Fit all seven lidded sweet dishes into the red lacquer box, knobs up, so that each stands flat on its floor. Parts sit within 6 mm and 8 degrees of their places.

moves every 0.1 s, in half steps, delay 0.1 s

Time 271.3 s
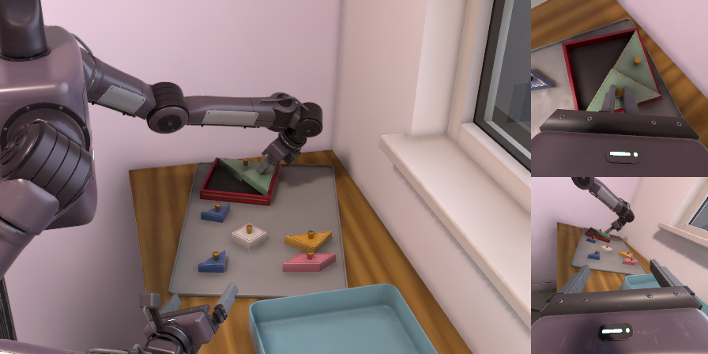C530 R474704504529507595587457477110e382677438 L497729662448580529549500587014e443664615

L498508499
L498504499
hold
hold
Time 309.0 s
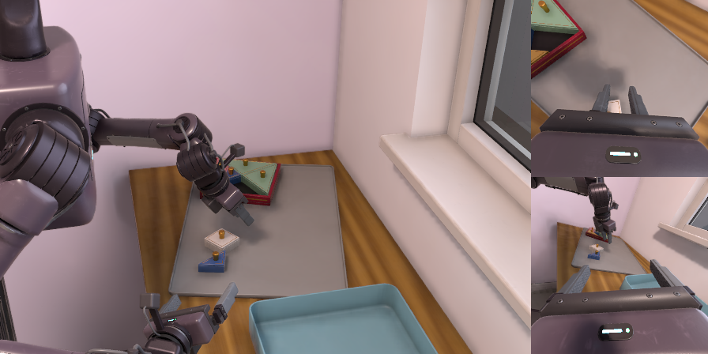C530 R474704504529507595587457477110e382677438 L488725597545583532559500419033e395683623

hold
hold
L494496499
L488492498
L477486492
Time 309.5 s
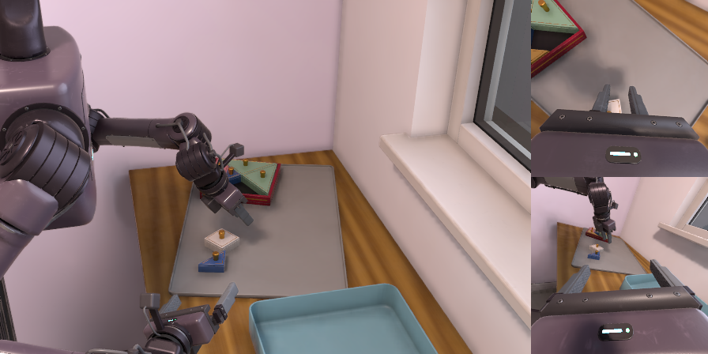C530 R474704504529507595587457477110e382677438 L488724597545583532559500419033e394683623

L465482486
L457486486
L456494485
L457506486
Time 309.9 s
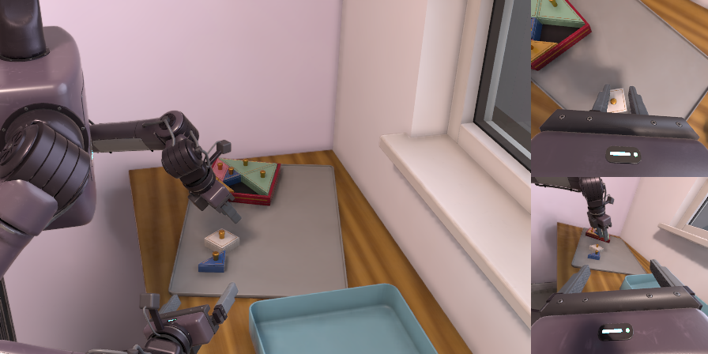C530 R474704504529507595587457477110e382677438 L480721594545583532558500419033e387686618

L464516487
L475516491
L484510496
L490504497
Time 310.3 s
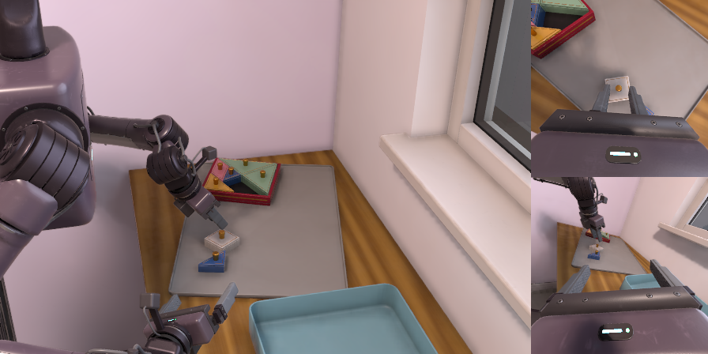C530 R474704504529507595587457477110e382677438 L473724592545583532559500419033e386680626

hold
L498500499
hold
hold
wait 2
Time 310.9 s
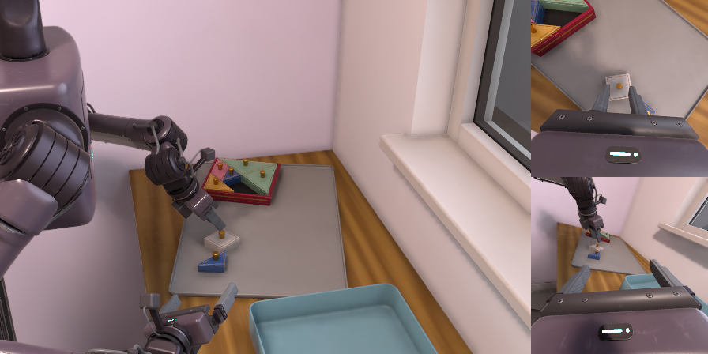C530 R474704504529507595587457477110e382677438 L473725592545583532559500419033e386680626

L502506501
L505514503500502500500
L511528506
L513538509
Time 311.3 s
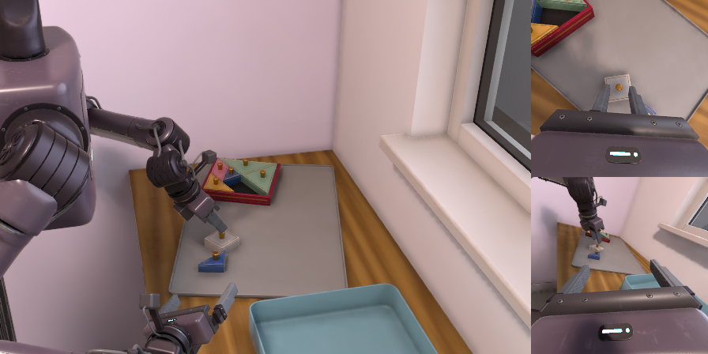C530 R474704504529507595587457477110e382677438 L474727592545583532558500418033e388677630

L511530513
L504518509
hold
L498500499
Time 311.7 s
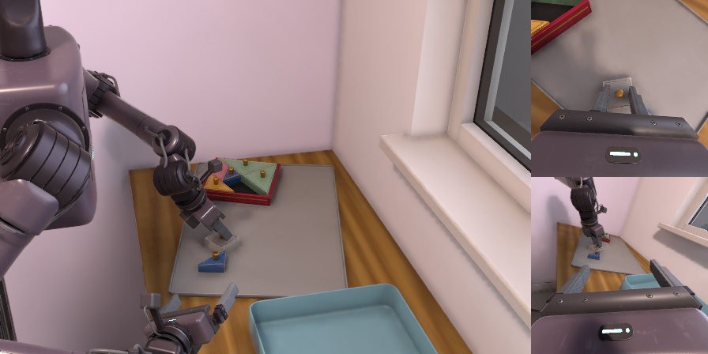C530 R474704504529507595587457477110e382677438 L476733594545583532558500419033e398667639

hold
L500500500500500500467
hold
hold
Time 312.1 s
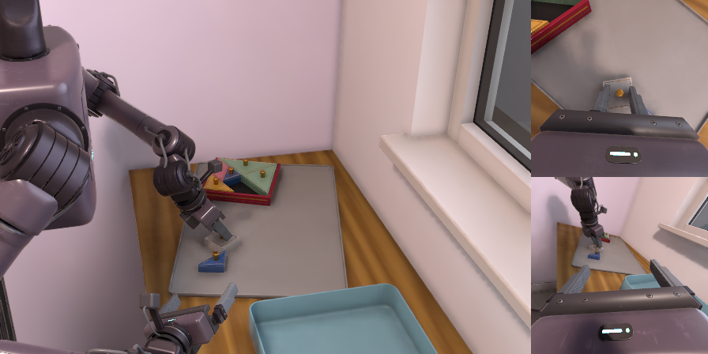C530 R474704504529507595587457477110e382677438 L476733594545584532558500418033e398667639

hold
hold
hold
hold
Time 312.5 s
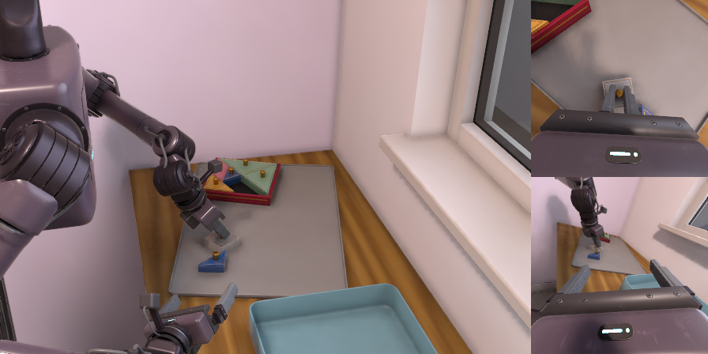C530 R474704504529507595587457477110e382677438 L476733594545583532558500418013e398667639

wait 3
L498486499
L499472497
L499462497
L500452500
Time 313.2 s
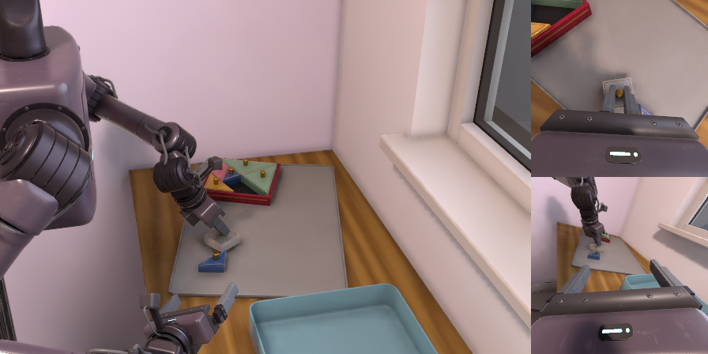C530 R474704504529507595587457477110e382677438 L477729594545584531558500418013e393674633

L500450504
L498456521502500501500e445564400
L501462548502504501500e454526446
L508470570501506498500e464500487
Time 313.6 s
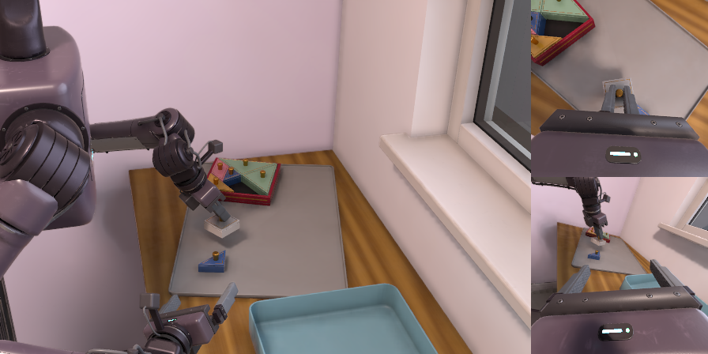C530 R474704504529507595587457477110e382677438 L477720597544584531557500418013e381688613

L511484585501508498500e470480527
L510494592501508498500e477458560
L509496593501508498500e480446571
L509498593500510500500e480448559
